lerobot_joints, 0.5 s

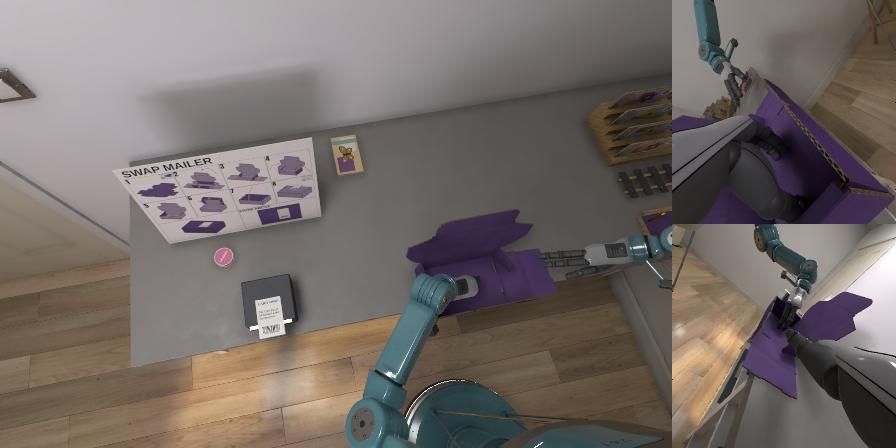R joints 76 70 -101 93 143 -37 -88, 447 -291 836, 8 22 -97, 33 91 23, 30, tips 56 104 74, 27 144 97, 4 154 102. L joints 49 21 -54 86 68 -63 -59, 493 22 818, 24 -5 -97, 13 99 -2, 61, tips 14 -9 124, 21 -85 125, 4 -86 125. Torso joints 299. Base. Camera 386 373 1812, 34 -11 -93, -31 -95 0
{"right_j1.pos": 76.2, "right_j2.pos": 69.8, "right_j3.pos": -100.7, "right_j4.pos": 92.8, "right_j5.pos": 142.7, "right_j6.pos": -36.7, "right_j7.pos": -88.5, "right_grip.pos": 32, "right_thumb_x.pos": 56.2, "right_thumb_y.pos": 103.5, "right_thumb_z.pos": 74.2, "right_index_x.pos": 26.5, "right_index_y.pos": 143.7, "right_index_z.pos": 96.6, "right_middle_x.pos": 4.3, "right_middle_y.pos": 154.2, "right_middle_z.pos": 101.5, "left_j1.pos": 49.3, "left_j2.pos": 20.9, "left_j3.pos": -54.2, "left_j4.pos": 86.1, "left_j5.pos": 67.5, "left_j6.pos": -63.3, "left_j7.pos": -58.7, "left_grip.pos": 64, "left_thumb_x.pos": 13.7, "left_thumb_y.pos": -9.2, "left_thumb_z.pos": 123.8, "left_index_x.pos": 20.8, "left_index_y.pos": -84.8, "left_index_z.pos": 124.9, "left_middle_x.pos": 4.0, "left_middle_y.pos": -85.6, "left_middle_z.pos": 125.2, "t1.pos": 299.1, "forward.pos": 0.0, "left.pos": 0.0, "turn_left.pos": 0.0}

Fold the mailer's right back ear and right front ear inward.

{"right_j1.pos": 65.6, "right_j2.pos": 53.1, "right_j3.pos": -86.8, "right_j4.pos": 66.6, "right_j5.pos": 141.0, "right_j6.pos": -43.5, "right_j7.pos": -90.4, "right_grip.pos": 30, "right_thumb_x.pos": 55.5, "right_thumb_y.pos": 103.9, "right_thumb_z.pos": 73.5, "right_index_x.pos": 26.6, "right_index_y.pos": 143.8, "right_index_z.pos": 96.5, "right_middle_x.pos": 4.3, "right_middle_y.pos": 153.9, "right_middle_z.pos": 101.0, "left_j1.pos": 49.1, "left_j2.pos": 20.6, "left_j3.pos": -54.9, "left_j4.pos": 84.5, "left_j5.pos": 66.6, "left_j6.pos": -63.0, "left_j7.pos": -59.2, "left_grip.pos": 65, "left_thumb_x.pos": 14.8, "left_thumb_y.pos": -8.3, "left_thumb_z.pos": 124.0, "left_index_x.pos": 21.5, "left_index_y.pos": -85.0, "left_index_z.pos": 125.6, "left_middle_x.pos": 4.0, "left_middle_y.pos": -85.7, "left_middle_z.pos": 125.1, "t1.pos": 298.4, "forward.pos": 0.1, "left.pos": -0.2, "turn_left.pos": 0.0}
